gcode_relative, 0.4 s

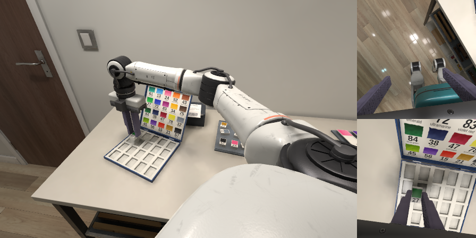R 554 -380 63, -1 0 -100, -99 -14 1, 25. L 288 100 318, 0 0 -100, 0 -100 0, 128. Base. Head -55 35. Camera 121 -72 478, 47 -67 -57, -82 -57 0

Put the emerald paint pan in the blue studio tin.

T1 G91 G1 X17.1 Y3.6 Z-6.0 A0.4 B0.0 C-0.6 S20.3
